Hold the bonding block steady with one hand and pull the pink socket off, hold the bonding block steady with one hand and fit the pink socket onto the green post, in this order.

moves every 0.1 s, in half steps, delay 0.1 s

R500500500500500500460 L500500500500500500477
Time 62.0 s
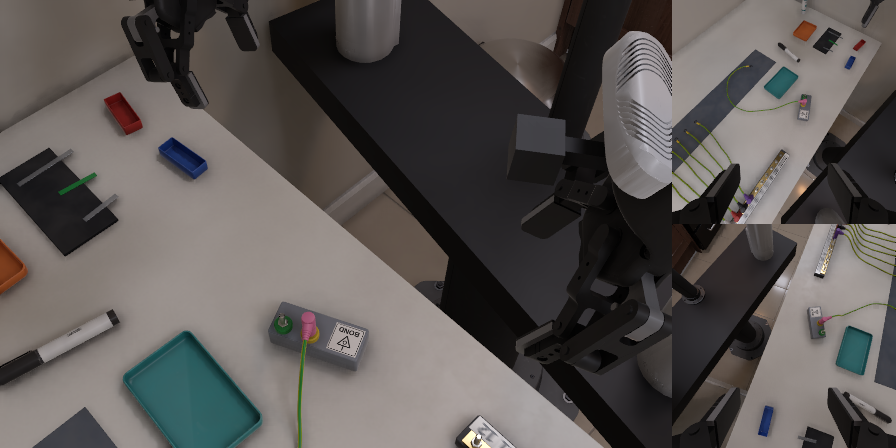C554 R473620384530593480454496411085e490525464 L531603314456589509518499598085e644540307

R502502496500504500460 L497504503
R506506492499508498460 L494512508500502500500
R514514483495516497500 L484526518500504500500
R524524473491528495500 L473542527500504503500
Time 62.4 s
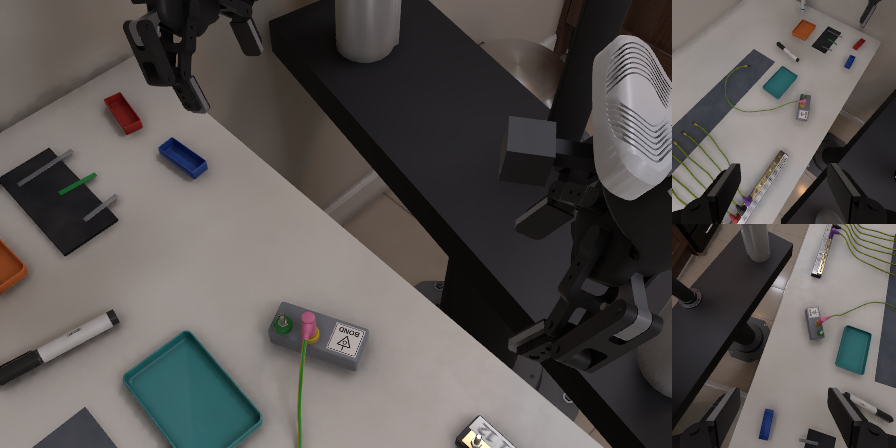C554 R475622382530593477448495415080e491525464 L529606316456589510520498598074e643539307

R526528466489534493460 L468552534500506503500
R528528464488536492463 L470554533500506503500
R526528466486536493500 L470554533500506503500
R529528466488536495500 L471554531501506504500
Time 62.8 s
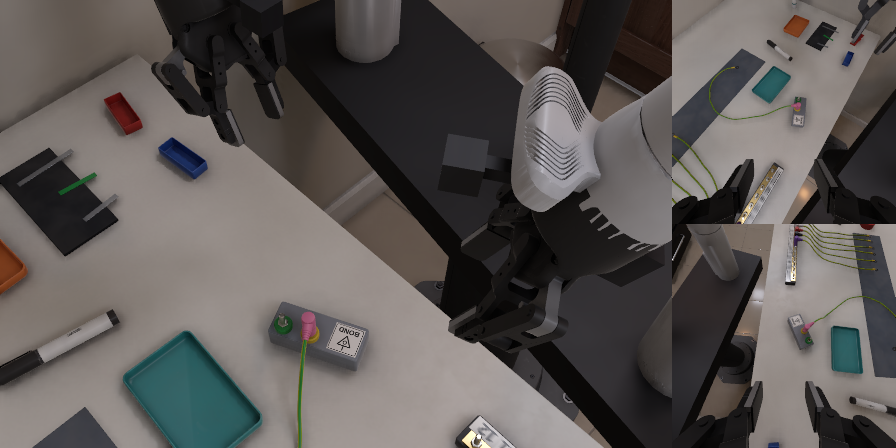C554 R481629374527588462427493432045e494524466 L522618324456589512524499597062e635535308

R525530464488536495500 L471556531501506504500e459484497
R525530464488536495500 L472558528500506503500e453482500
R525532467489536493500 L472558528500506503500
R523532465488536492500 L473558527500506503500
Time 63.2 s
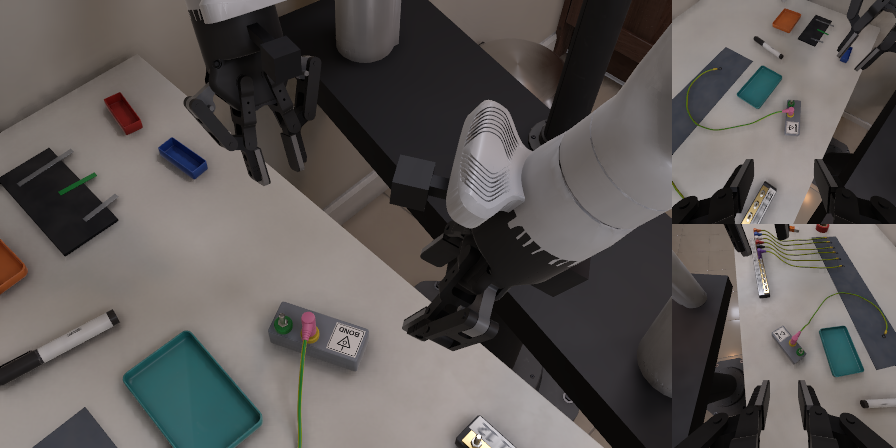C554 R486636366519584449411493455030e496523466 L515631330455588515529499596062e623531308

R519534466488536495500 L475558523500506503500
R519532469488534495500 L478556521501504504500
R517530473491530495500 L483550517501504504500
R508526481492526496500 L486540511500504503500
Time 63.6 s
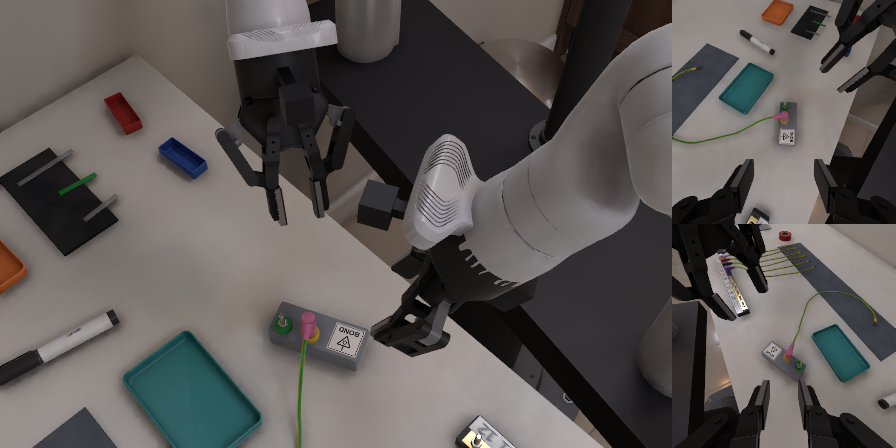C554 R490643359509579439402495479030e495524462 L510644335455587517533499595062e609527310

R509520482493520498500 L488534507e458498493
R505520488495518497500 L489530509500502503500e461502488
R506520485495518497500e433518485 L491532508500504503500e460502486
R501522486495518497500 L491534508e456504487
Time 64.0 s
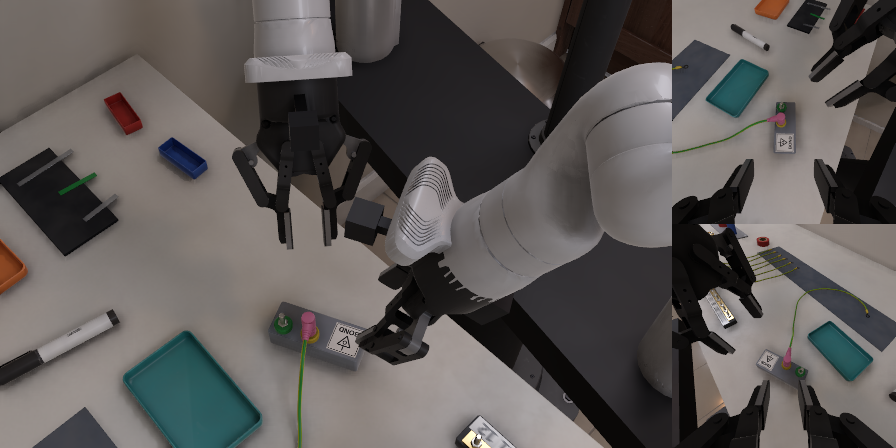C554 R491648356502576436400497493030e486527459 L508651337454587518535499594062e599527308

R503518479492520496500 L491536505498502501500
R501518486495518497500e456524469 L492530506498504501500
R501514489496512498500e481516474 L495522504
R502510493497506500500e490510482 L498514501
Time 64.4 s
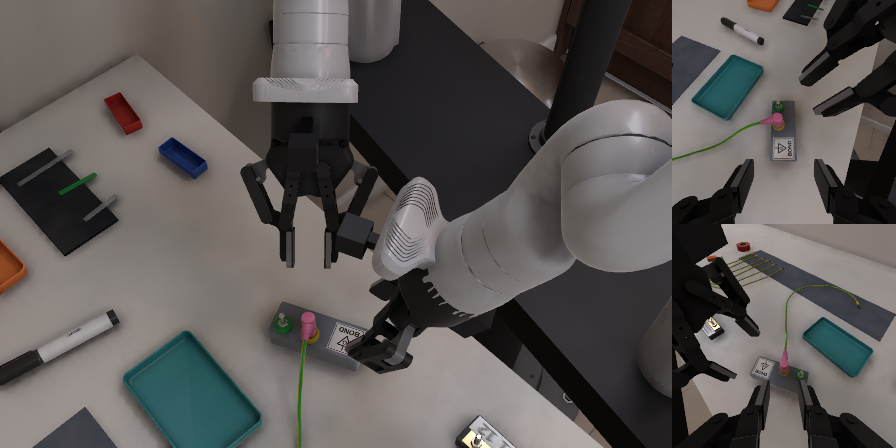C554 R492652353496574432400500506030e475532453 L506658338454587518537500593062e590528306

hold
L500500500500500500500
L500500500
hold
hold
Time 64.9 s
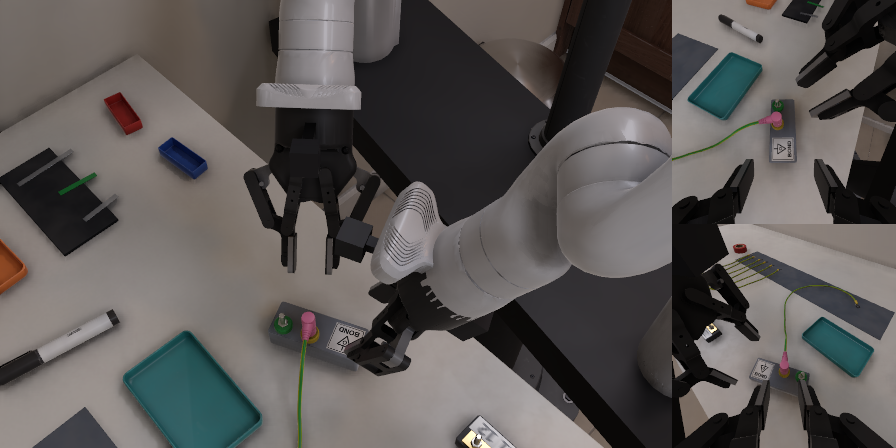C554 R492652352495573432400499507030e475533452 L506659338454587518537500593062e589528306

hold
R501508492500502500500 L491516502
R499516483 L483534504
R497522477 L479540506
R498520473 L482538510
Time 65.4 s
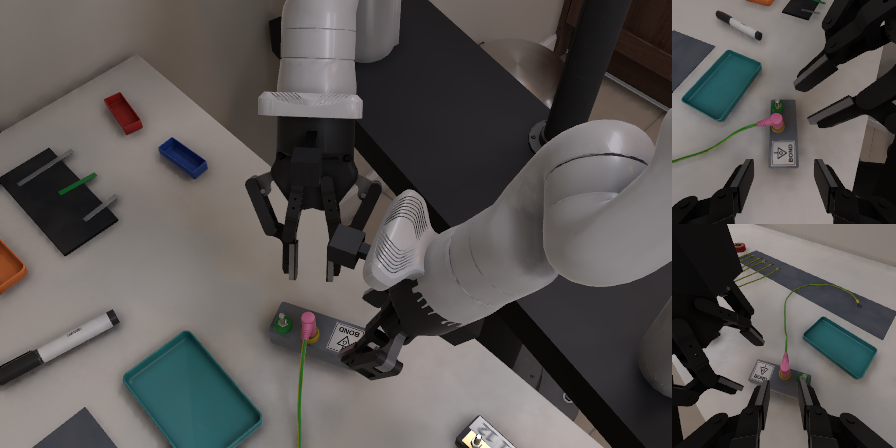C554 R492655350494573432400499508030e472535447 L503664338454587519537500593062e578529307

R498524473 L484538508
R498526473500502500500 L487530506
R497526474 L490520503500500500460
R502520483 L496510501500500500460
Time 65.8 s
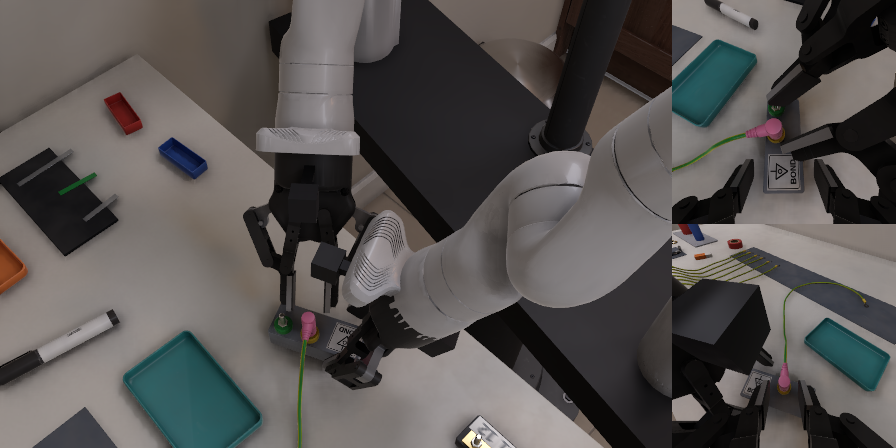C554 R491660344494573432400500509030e469541438 L500671340454587519537500593062e566531309

R497510490 L500502500498500501460
R501504494
L500500500500500500460
L500500500500500500460
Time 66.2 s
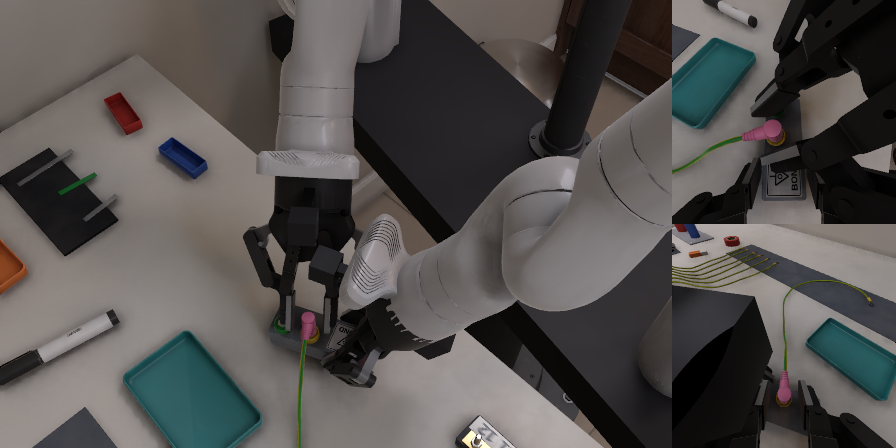C554 R491662342494573432400500509030e468543436 L500672340453587519537500593039e566531309

R501500502500500500470
hold
hold
hold
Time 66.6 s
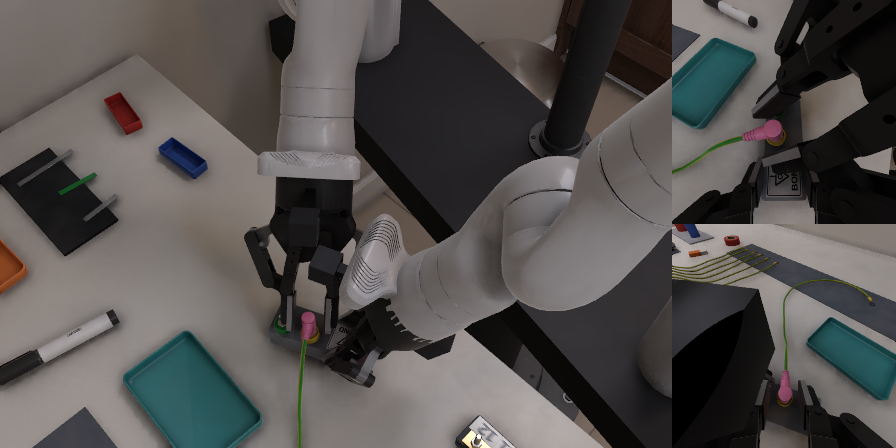C554 R491662342494573432400499509029e468543436 L500672340453587519537500593039e566531309

hold
hold
hold
hold
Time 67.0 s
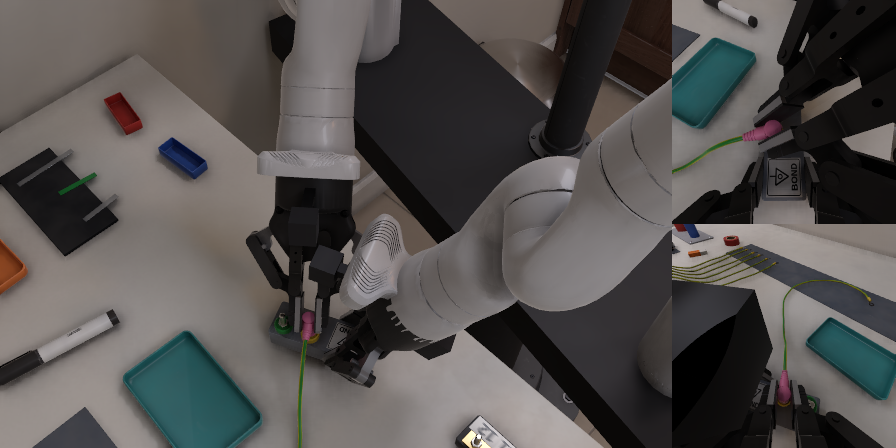C554 R491662342493573432400499509013e468542436 L500672340453587519537500593039e566531309

R500494500499500498500 L498504501500500497500
R500490500 L498508501499500496500
R502484499497500500500 L500510500
R503480497 L502512499501500494500
R503478497
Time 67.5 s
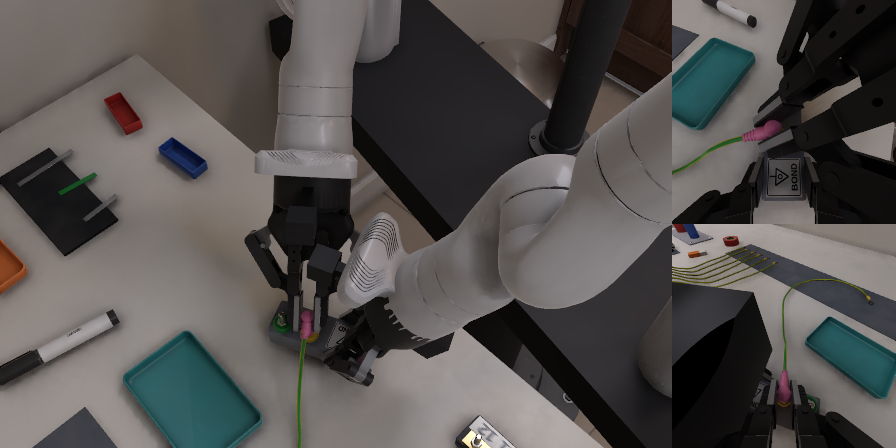C554 R491662342494573432400500509013e468542437 L499672340454587519538500592039e565531310

R503478497 L502512499499498496500
R503478497496498501500
R503482497
R502488496500500500500
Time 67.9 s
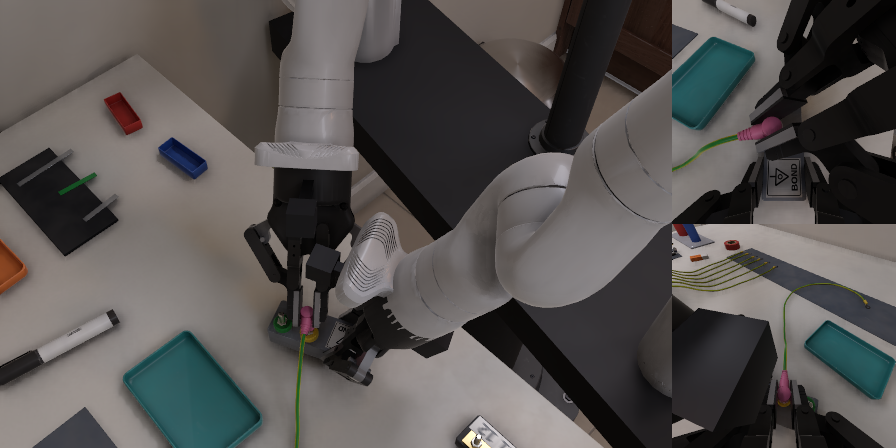C554 R491659342494572431400500508013e468541439 L499672340455587518538500593039e565531310

R499490498503502500500
R497490500 L502508499502500499500
R498494501e506494508 L502506499500500500500
R500494500e504496505 L502504499
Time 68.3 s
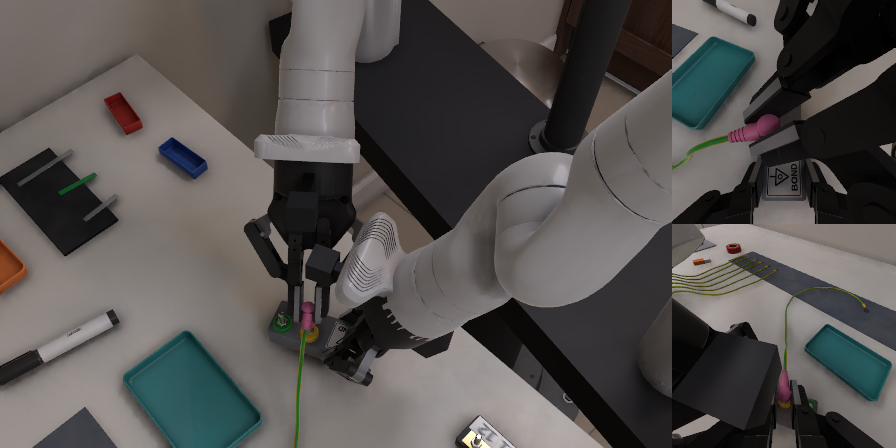C554 R491657342494573432400500509013e472538441 L499672340455587518538500593039e565531310

Re501498502
hold
hold
R488502505
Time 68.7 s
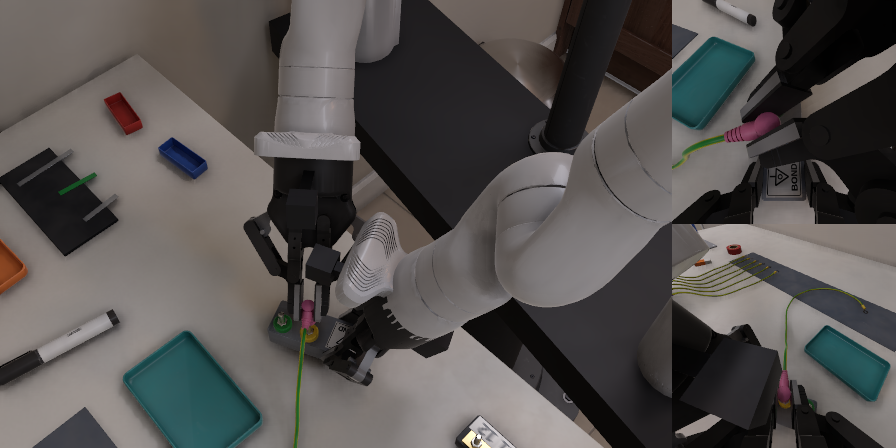C554 R491656342494573432400500509013e472538441 L499672340455587518538500593039e565531310

R478502511
R469504513502500499500
R473504512
R478504508
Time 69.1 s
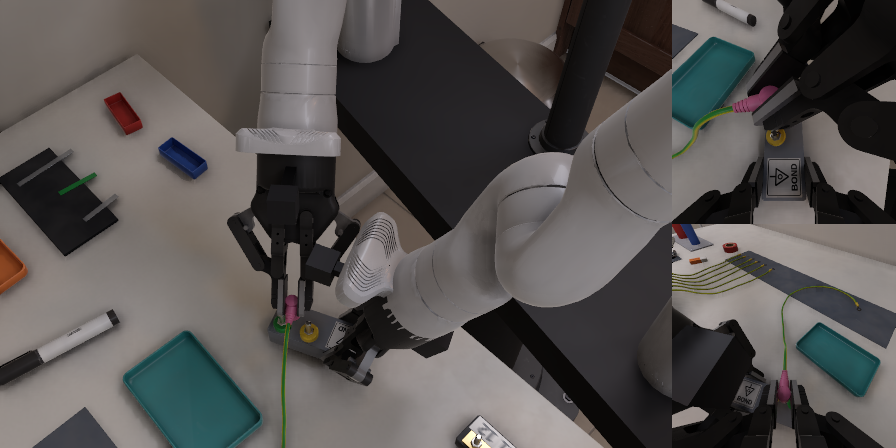C554 R485657344494573432400500509013e469538444 L499672340455587518538500593039e565531310

R487504506
R495508504
R498508501e481512495
R500510500e481514492
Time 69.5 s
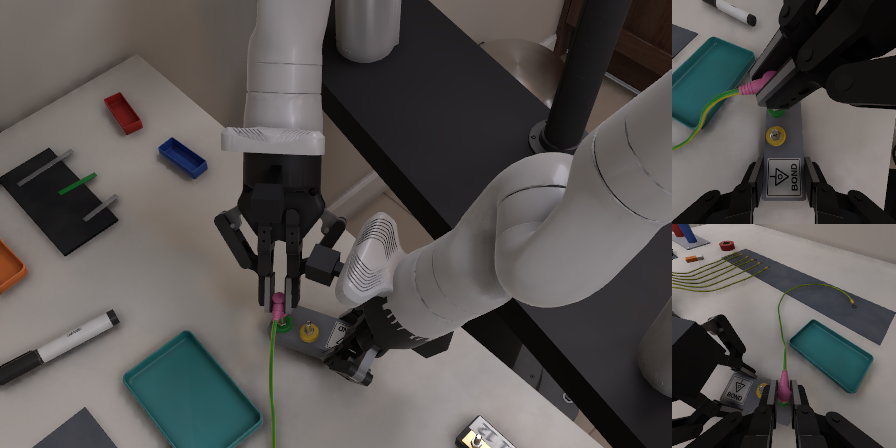C554 R484658345494573432400500509013e466539444 L499672340455587518538500593039e565531310

R499512498
R500512500
R500512500
R500512500
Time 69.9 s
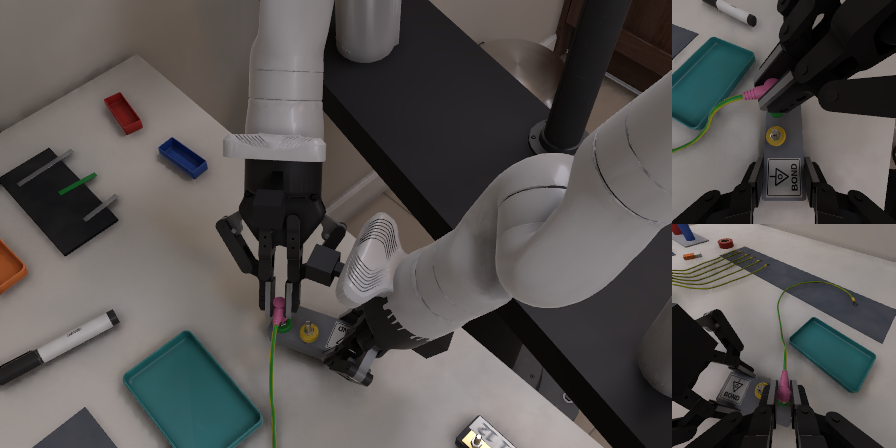C554 R484660345494573432400500509013e464541443 L499672340454587518538500593039e565531310

R500516500
R500516500
R500516500503500500500
R500520500
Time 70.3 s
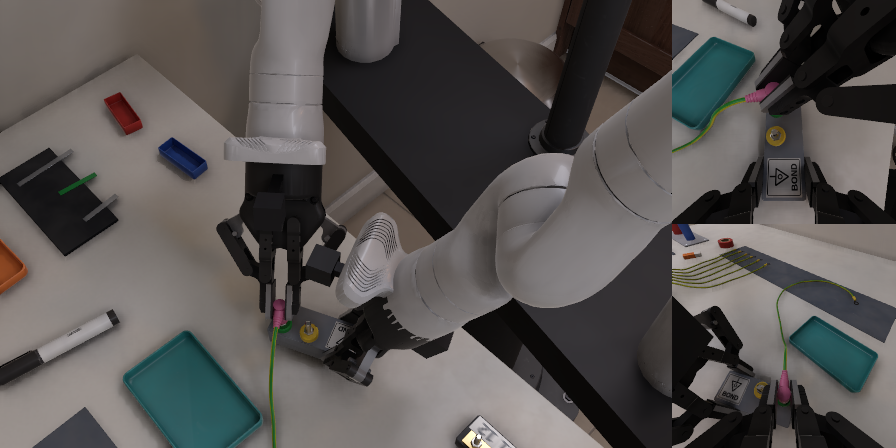C554 R484661345493573432400500509013e463542442 L499672340454587519538500593039e565531310

R500522500
R500524500
R500524500
R501524502
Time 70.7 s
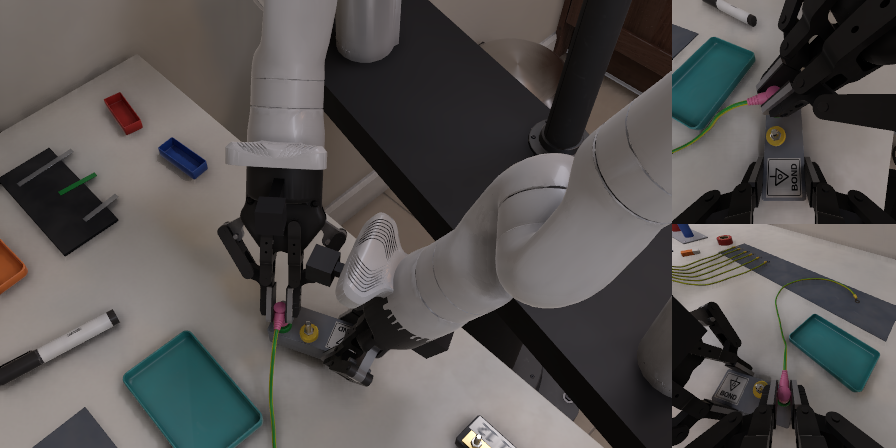C554 R484662345493573432400499509013e462543441 L499672340454587518538500593039e565531310

R500526500504500499500
R500528500
L502504499500500500500
hold
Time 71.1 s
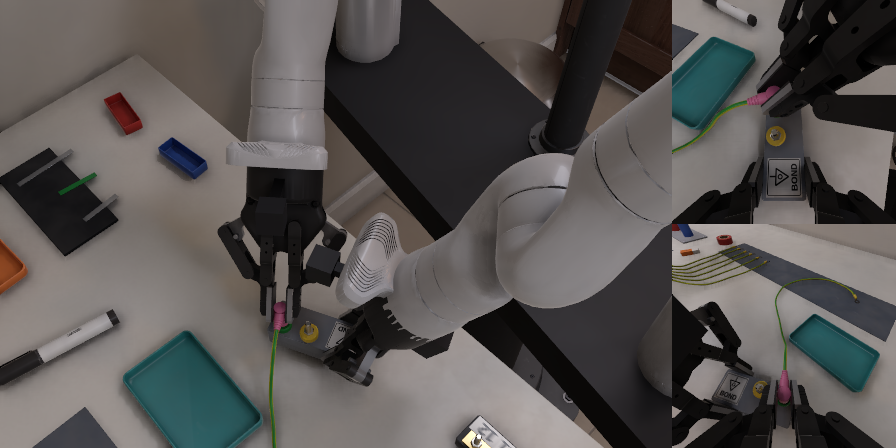C554 R484662345493573432400499509013e463543441 L499672340454587519537500593039e565531310

hold
R500516500502500499500
R500504500
R500498500500500497500
R500494500499500498500
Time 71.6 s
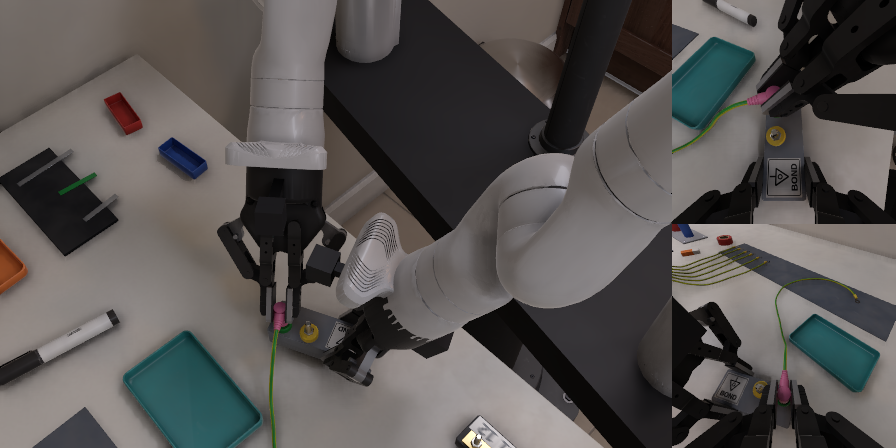C554 R484662345494573432400500509013e462543441 L499672340454587518537500593039e565531310

hold
R502492499
hold
hold
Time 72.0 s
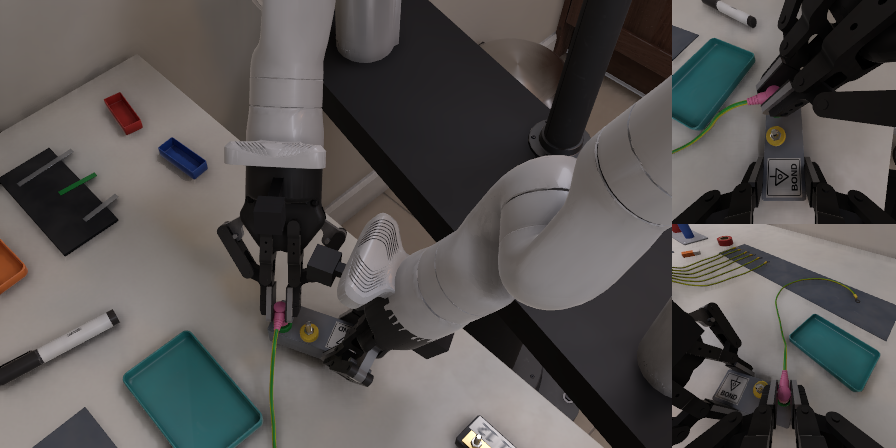C554 R484662345494573432400500509013e463543441 L499672340454587519538500593039e565531309

R500498500500500500517
R500502500 L502502499500498500531
hold
hold
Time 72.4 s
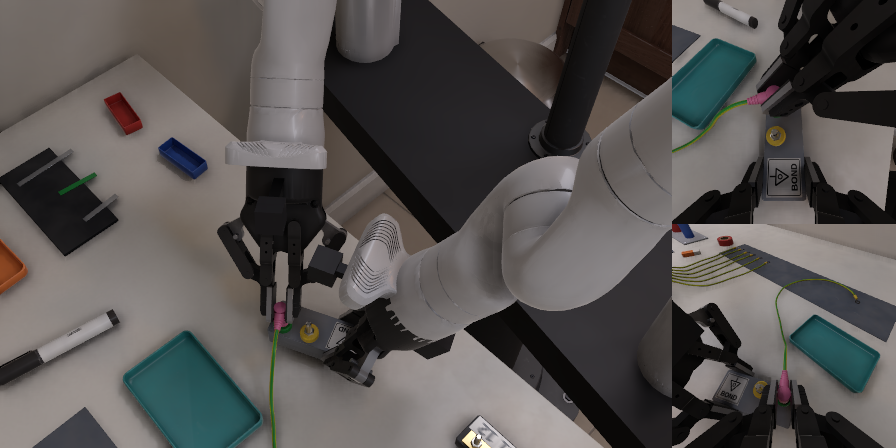C554 R484662345494573432400500509013e463543441 L499672340453586519537500593039e565531310

hold
hold
hold
hold
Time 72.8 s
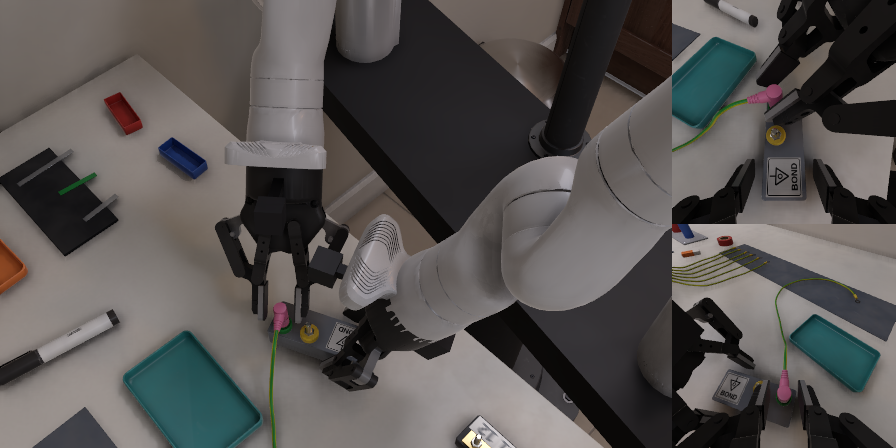C554 R484662345494573432400500509030e463543441 L500672340453587519537500593070e565531310

hold
hold
R501492504 L502494499
R500482510 L506486498
R501464517 L509474495
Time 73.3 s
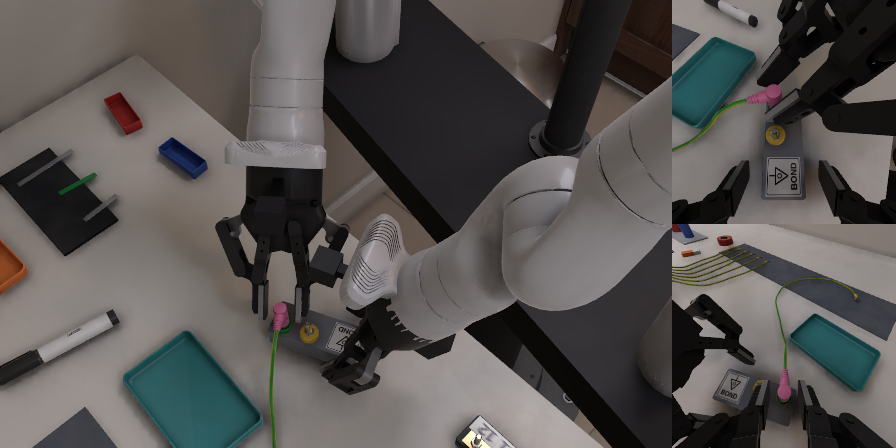C554 R484660346494573432400500509030e464541443 L500671340453587518537500593070e568531310

R502452524500500500538 L513462494
R504446527e551454559 L513456494
R502452527 L513456494
R501456523 L512454493e570494491
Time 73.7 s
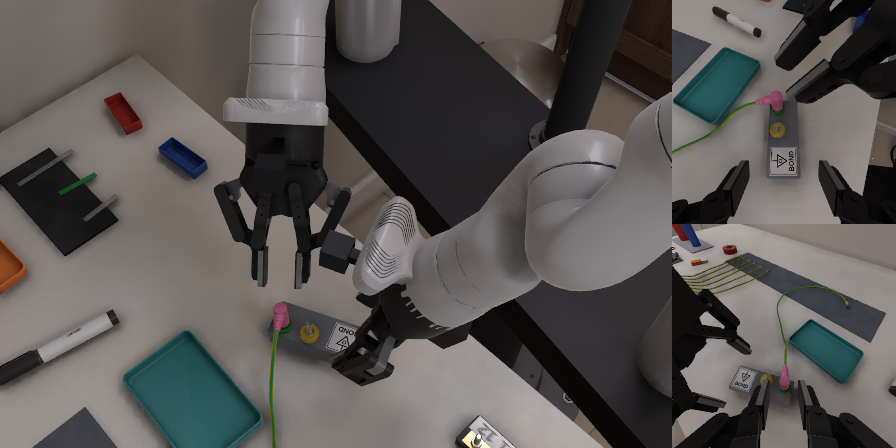C554 R485651351494573432400500509030e475531455 L503663339453587518537500593070e583528308

R502464519 L514452491e571494501
R500478513 L513450494e570494507
R502484509 L515452496e564496512
L509462495e548498508
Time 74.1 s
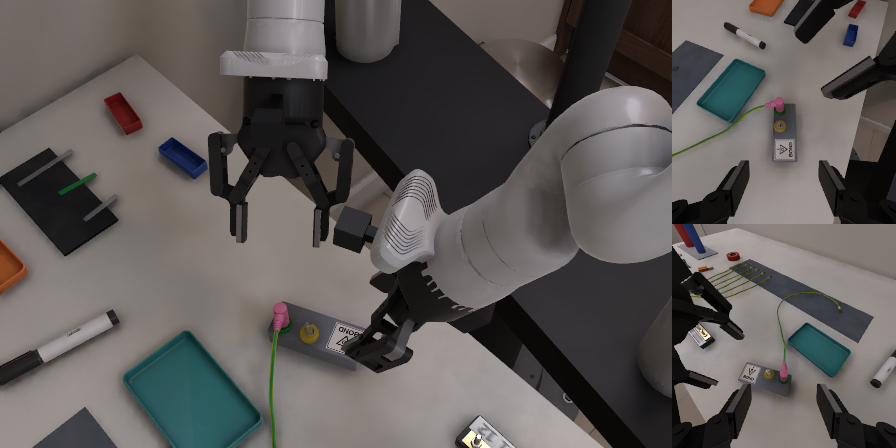C554 R485644355494573432400500509068e485527462 L506652337453587518537501593070e599526311

L506474498
L502486499
R500500500
hold
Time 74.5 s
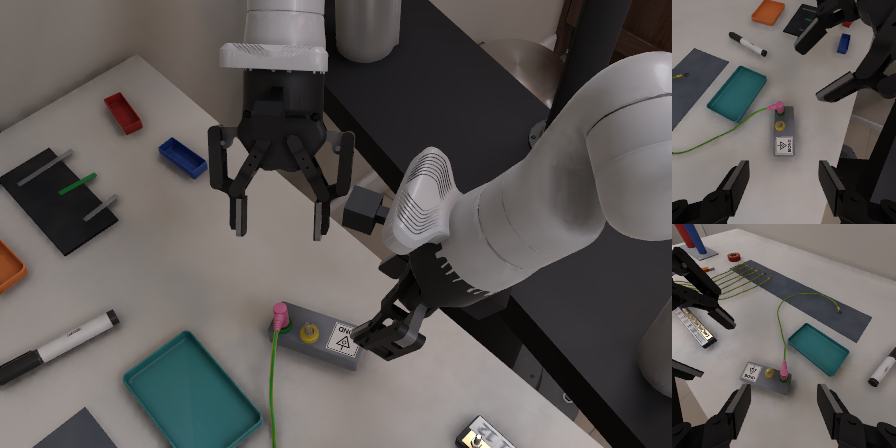C554 R485643355494573432400500509068e486526462 L508647337453587518537500593070e603526312

hold
hold
hold
hold
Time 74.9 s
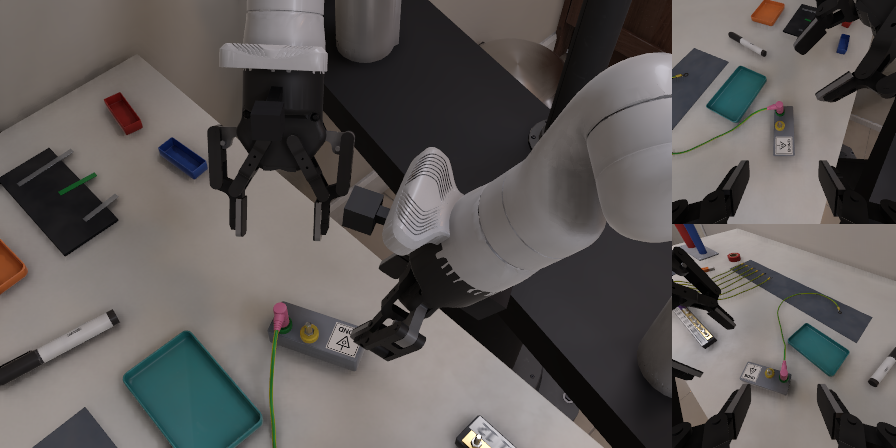C554 R485643355494573432400500509068e486526462 L508647337453587518537500593070e603526311

hold
hold
hold
hold
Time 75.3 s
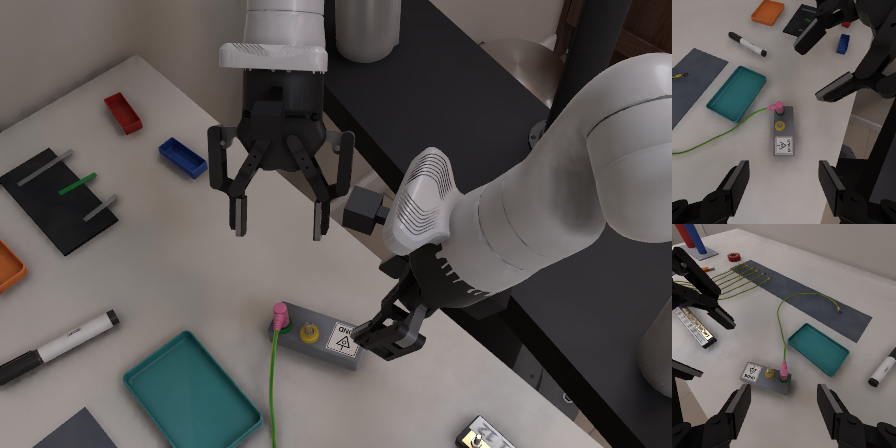C554 R485643355494573432400500509068e486526462 L508647337453587519537500593070e603526311

done
